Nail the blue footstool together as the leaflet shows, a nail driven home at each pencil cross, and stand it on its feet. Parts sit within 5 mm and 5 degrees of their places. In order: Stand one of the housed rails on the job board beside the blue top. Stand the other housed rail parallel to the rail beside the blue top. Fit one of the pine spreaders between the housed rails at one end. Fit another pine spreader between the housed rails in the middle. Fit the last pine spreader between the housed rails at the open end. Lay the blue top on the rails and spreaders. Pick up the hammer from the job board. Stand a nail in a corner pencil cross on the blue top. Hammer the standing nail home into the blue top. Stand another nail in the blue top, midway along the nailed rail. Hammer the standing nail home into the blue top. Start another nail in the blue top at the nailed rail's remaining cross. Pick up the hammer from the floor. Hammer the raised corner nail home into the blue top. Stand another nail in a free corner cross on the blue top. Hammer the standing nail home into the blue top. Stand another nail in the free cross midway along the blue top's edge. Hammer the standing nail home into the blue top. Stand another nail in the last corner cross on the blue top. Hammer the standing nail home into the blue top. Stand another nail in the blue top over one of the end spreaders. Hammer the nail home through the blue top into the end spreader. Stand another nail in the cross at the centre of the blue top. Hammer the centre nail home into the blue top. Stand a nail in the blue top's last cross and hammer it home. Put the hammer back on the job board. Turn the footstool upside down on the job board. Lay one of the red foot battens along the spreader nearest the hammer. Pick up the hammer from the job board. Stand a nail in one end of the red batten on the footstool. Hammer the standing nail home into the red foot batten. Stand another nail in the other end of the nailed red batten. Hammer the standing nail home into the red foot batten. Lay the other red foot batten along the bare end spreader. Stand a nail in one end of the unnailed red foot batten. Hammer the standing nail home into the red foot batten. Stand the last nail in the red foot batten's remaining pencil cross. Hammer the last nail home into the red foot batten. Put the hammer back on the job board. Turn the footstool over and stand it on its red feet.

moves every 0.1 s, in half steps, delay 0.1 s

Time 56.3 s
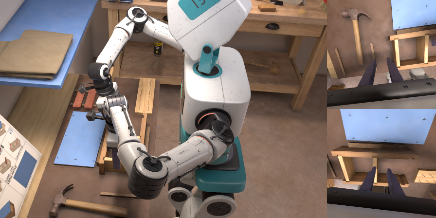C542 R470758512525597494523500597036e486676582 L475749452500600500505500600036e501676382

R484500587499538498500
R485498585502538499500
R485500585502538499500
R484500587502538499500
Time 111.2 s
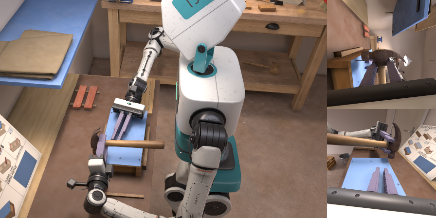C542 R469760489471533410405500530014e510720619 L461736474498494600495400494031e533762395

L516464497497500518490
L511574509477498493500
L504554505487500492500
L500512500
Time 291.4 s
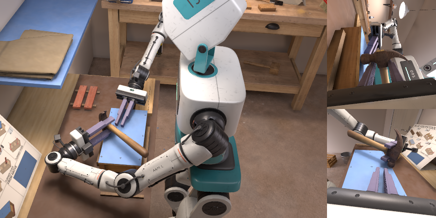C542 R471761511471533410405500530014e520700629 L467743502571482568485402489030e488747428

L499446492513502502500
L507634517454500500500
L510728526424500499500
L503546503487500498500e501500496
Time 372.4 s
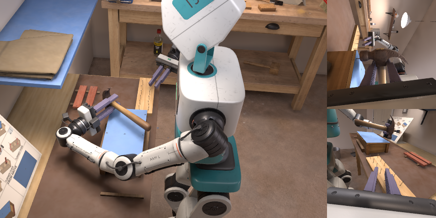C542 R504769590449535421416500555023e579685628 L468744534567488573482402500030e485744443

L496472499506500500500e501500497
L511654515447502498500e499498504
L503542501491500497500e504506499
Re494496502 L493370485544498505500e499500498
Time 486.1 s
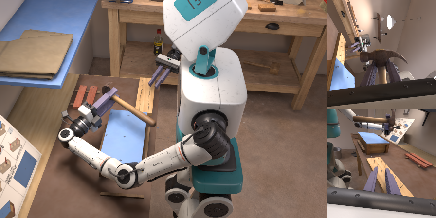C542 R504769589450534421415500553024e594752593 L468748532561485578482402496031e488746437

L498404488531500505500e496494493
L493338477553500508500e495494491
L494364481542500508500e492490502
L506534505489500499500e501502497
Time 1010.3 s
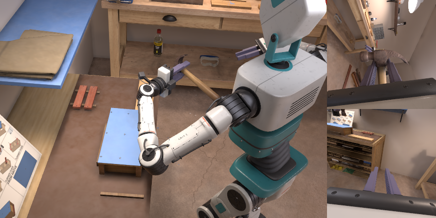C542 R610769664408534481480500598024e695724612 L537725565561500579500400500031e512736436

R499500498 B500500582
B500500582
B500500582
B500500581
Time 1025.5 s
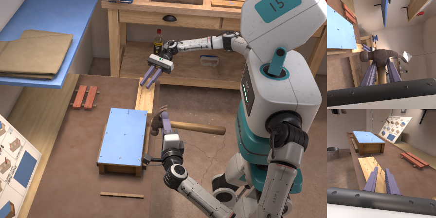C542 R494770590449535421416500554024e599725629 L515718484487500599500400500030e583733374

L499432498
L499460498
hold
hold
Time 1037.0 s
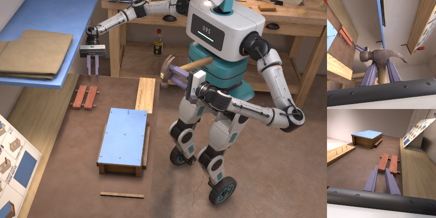C542 R431770602515535407401500484024e483726701 L517707537425500566500400500030e641730499

B500500520
B500500514
R501500502 B500500509
L499498503
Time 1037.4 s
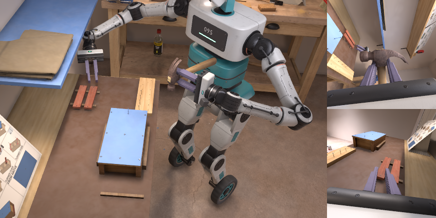C542 R432770594520535408402500479024e479726695 L522707533421500562500400500030e646730501

hold
hold
hold
hold
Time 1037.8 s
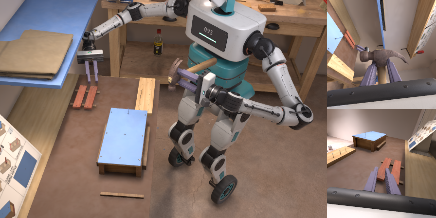C542 R432770594520535408402500479024e479726695 L522707533421500561500400500030e646730501

L480508504500496500500
L456520508500494500500
L433530509500490500500
L419536509500488500500
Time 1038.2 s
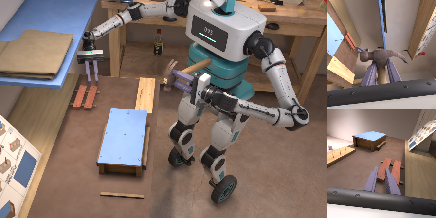C542 R432770594520535408402500479024e479726695 L513711534418500558500400500030e640733501

L413538511500486500500
L411540511500486500500
L411542511500486500500
L411542511500486500500
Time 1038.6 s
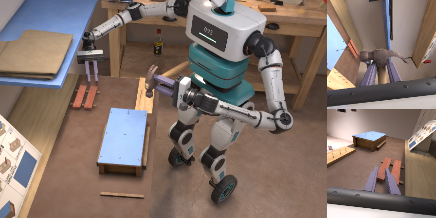C542 R432770594520535408402500479024e479725695 L494721537413500550500400500030e625739502

L417544510498486501500e437512507
L427546508498488501500e447514511
L454546506500492500500e468522517
L480542502500496500500
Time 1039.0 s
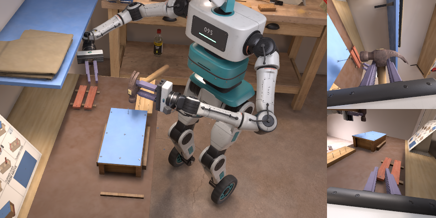C542 R432770594520535408402500479024e479726696 L479731539410500543500400500030e614743505

L496526499
L500506500500498500500
hold
hold
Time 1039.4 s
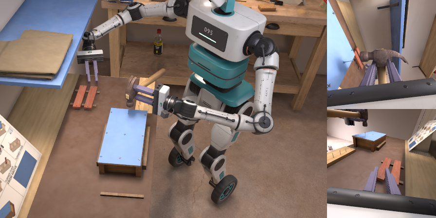C542 R432770594520535408402500479024e479726696 L478735539409500541500400500030e614745506

hold
Le497516516
Le495534529
Le491540537
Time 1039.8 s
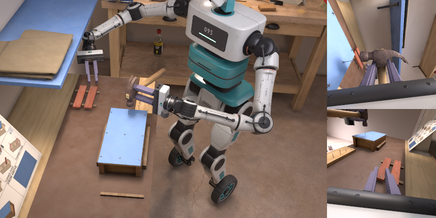C542 R432770594520535408402500479024e479726695 L478735539409500541500400500030e613749509

Le488542542
Le485542547
Le485536545
hold
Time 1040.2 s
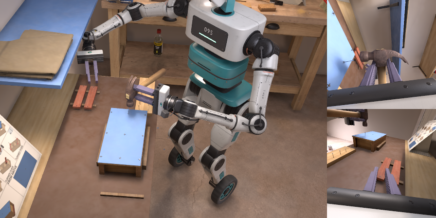C542 R432770594520535408402500479024e479726696 L478735539409500542500400500030e611757519

hold
hold
L504422507501504535500
L509356510502504565500
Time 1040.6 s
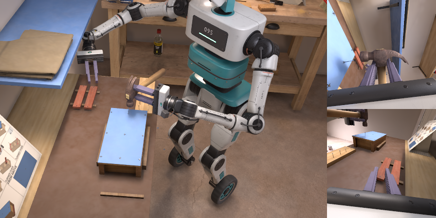C542 R432770593520535408402500479024e479726695 L478729539410491543510401500030e609760522

L509392503501500548500
L500488500503500510500
L478642497520500456500
L468730498530500428500
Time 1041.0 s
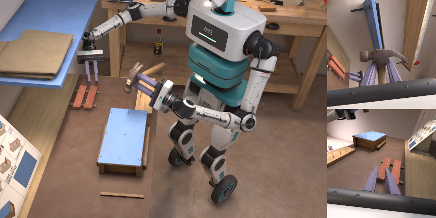C542 R432770594520535408402500479024e479725695 L477728540411482542516402493030e607763528

L496552499506500486500
L527320504476500556500
L527314504477500553500
L509448503493500513500
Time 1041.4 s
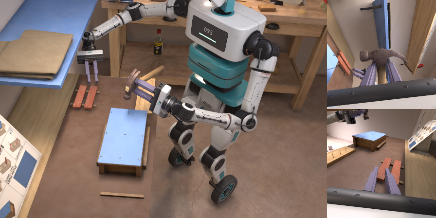C542 R432770594520535408402500479024e479726695 L479716540413474543528404499030e605763529

L480636496518500459500
L467730494530500430500e531498486
L495550497507500487500e510502499
L527320504475500554500e478500509
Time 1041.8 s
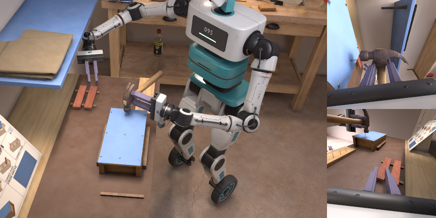C542 R432770594520535408402500479024e479726695 L476740539409491541505401488030e608764528

L527312504476498556500e471498507
L509446503492500515500e492498501
L480638496519500460500e524504497
L467728496530500430500e531498486
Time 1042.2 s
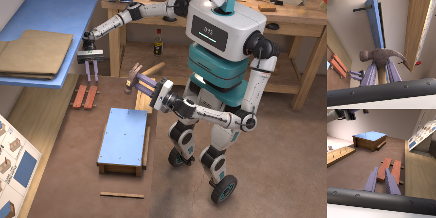C542 R432770594520535408402500479024e479726695 L477729540411484542515401493030e607763528

L496548499506500486500e510502499
L526324502477500553500e478500509
L526314502478500555500e471498507
L509446503492500515500e492498501
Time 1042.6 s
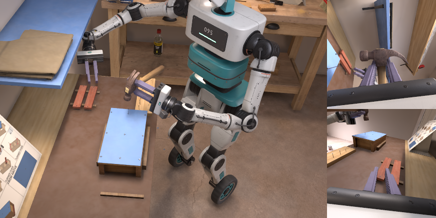C542 R432770594520535408402500479024e479726695 L479718540413475543526404498030e605763528

L480636496518500459500e526502496
L467730494530500430500e529498487
L495546497507498487500e508502499
L527334504475498548500e484498503
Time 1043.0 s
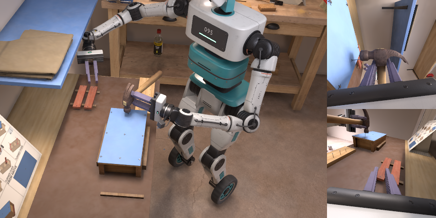C542 R432770594520535408402500479024e479726695 L476741539409492541504401488030e609763528

L521382502474500523500e500480468
L506544498485500465500e525460433
L499584492497498463500e526474456
L500530494e510488484
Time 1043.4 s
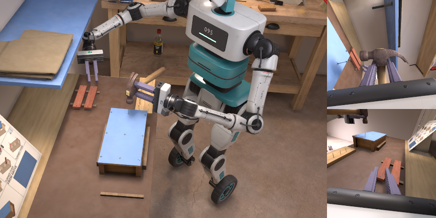C542 R432770593520535408402500479024e479726695 L478735539409500542500400500030e611758519

L500500500499500498500e503496495
Le501498497
hold
L508492499493500504500
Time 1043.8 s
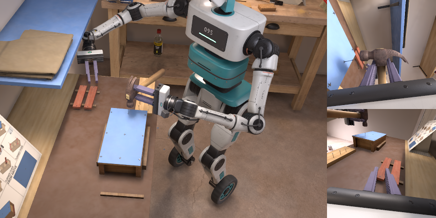C542 R432770594520535408402500479024e479726695 L478735539409501542499400500030e611757519

L542470499457500522500
L575446497418500539500
L575444497401502546500
L558458498397502547500
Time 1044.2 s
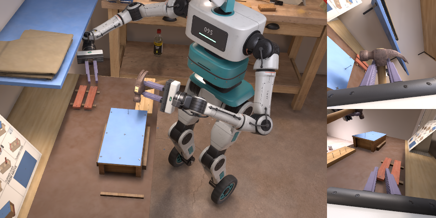C542 R432770594520535408402500479024e479726695 L491726538409500542522416549030e621756516

L544468501398502549500
L538472501403502545500
L523482499440500528500
L508494498480500510511
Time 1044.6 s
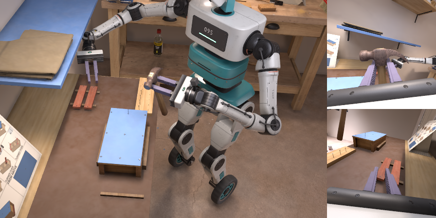C542 R432770594520535408402500479024e479726695 L499721538409500542541472587030e627754514

L500500500
hold
hold
L500496500500500500460
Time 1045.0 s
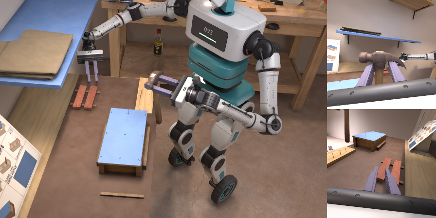C542 R432770594520535408402500479024e479726695 L499721538410500543541473587041e627755515

L500496500500500500460
L500498500500500500460
L501498502500500500460
hold
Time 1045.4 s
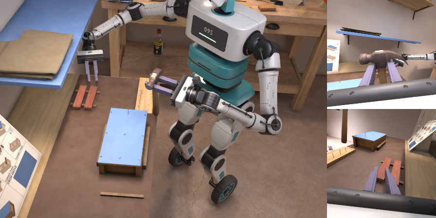C542 R432770594520535408402500479024e479726695 L498721538410500543541473587032e627755515

hold
L498498501508500498500
L484508501544500480500
L469520501582500461500
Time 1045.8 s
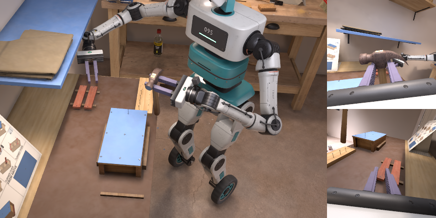C542 R432770594520535408402500479024e479726695 L497722538410500543539458582032e626755515

L456526501599498454500
L450532501603498453500
L434544502603498453500e447508513
L422552504595500455500e438508517
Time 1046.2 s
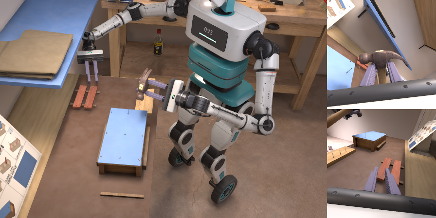C542 R432770594520535408402500479024e479725695 L485730539409500542512404526032e617757517

L446534502559500473500e456506514
hold
L502498499
hold
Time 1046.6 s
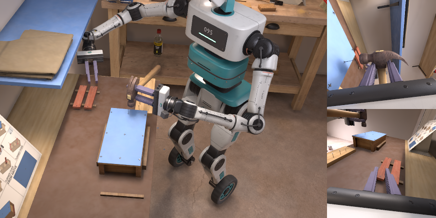C542 R432770594520535408402500479024e479725695 L478735539409500542500400500032e611758519

L501498502500500500500
hold
L502458499502500518500
L503390497502502554500
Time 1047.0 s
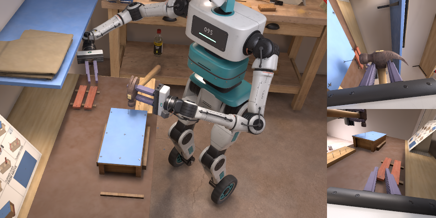C542 R432770594520535408402500479024e479726695 L479732539409495542505400500032e610759521

L505382494502502558500
L503438495501500531500
L489564499512500484500
L471718503529500432500
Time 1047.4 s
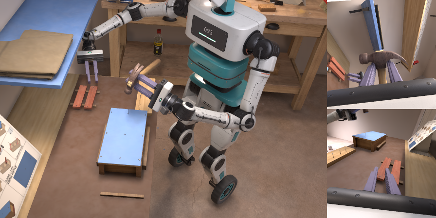C542 R432770594520535408402500479024e479725695 L478723538412476542525403496032e606763529

L482662502522500451500
L512408498488500529500
L515386500484500535500
L489582504511500469500e513492481
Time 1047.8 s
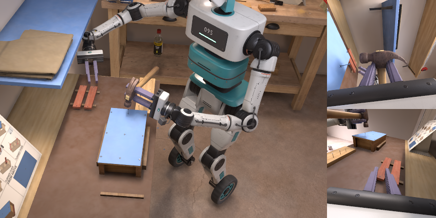C542 R432770594520535408402500479024e479725695 L477727538411480542519402494032e606764529

L486632502517500461500e522498489
L513408496489500531500e488504510
L516388497484500536500e488502508
L489582504512500471500e510494486
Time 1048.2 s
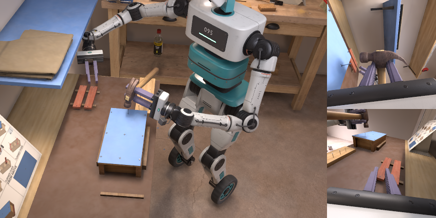C542 R432770594520535408402500479024e479726695 L477728538411481542518402494032e607763528

L485630500517498461500e518500496
L512406498491500530500e487506512
L515388500485500532500e489498499
L490582503510500472500e508494487
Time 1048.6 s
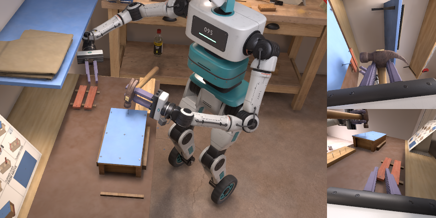C542 R432770594520535408402500479024e479726695 L477728538411480541519402493031e607764529

L485634500514500460500e518498490
L513404496489500531500e488502508
L525340498473500542500e488490489
L515456508481500491500e518460438
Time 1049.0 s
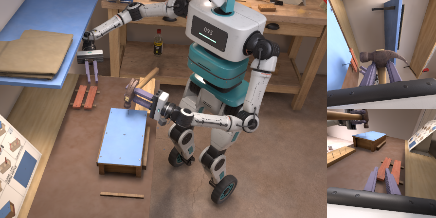C542 R432770594520535408402500479024e479725695 L478725538411481542519402497031e607762526

L506572505493498458500e534460435
L501552497500498475500e518480469
L501506502
hold
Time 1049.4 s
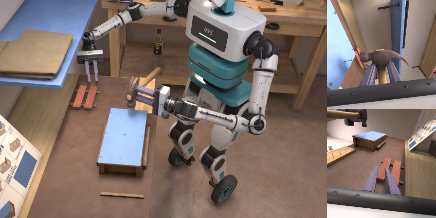C542 R432770594520535408402500479024e479726695 L478735539409500541500400499031e612757518

hold
hold
L502440499508504533500e474542565
L506392494516506562500e448562609
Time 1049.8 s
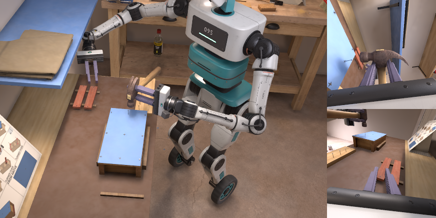C542 R432770594520535408402500479024e479725695 L479731539410490543509400497031e610761523

L508418491513502546500e460538578
L498492494509498510500e491512526
L479640500520498458500
L471732503530500430500
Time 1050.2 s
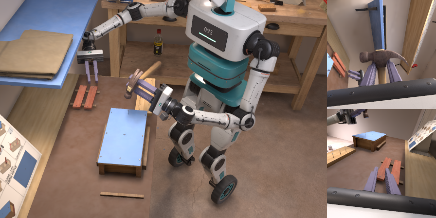C542 R432770594520535408402500479024e479725695 L477733538411480540515402486030e607765532

L496550501506500486500
L518374498479500538500
L501472497497500509500e499500496
L482648504520500452500
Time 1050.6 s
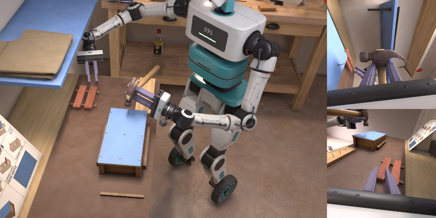C542 R432770594520535408402500479024e479726695 L477735538410482541513402486030e607765531

L500538500506500492500
L520372498480500542500
L499470498497500509500
L482650504518500452500e517492482
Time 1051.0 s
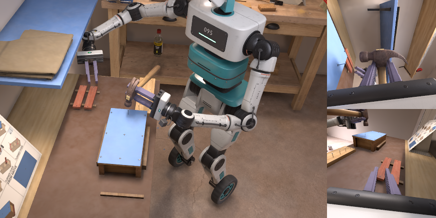C542 R432770594520535408402500479024e479726695 L477734538410482541513402486030e607765532

L497542499505500490500e509502501
L518370498481500540500e483500505
L501470497498500507500e499500496
L483652505518500452500e520494483
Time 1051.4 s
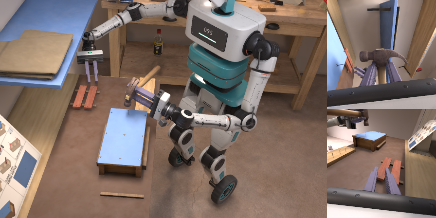C542 R432770594520535408402500479024e479726695 L477734538411482541513402485030e607765531

L499544498506500492500
L520370498481500540500
L499470498498500507500
L481650506518500452500
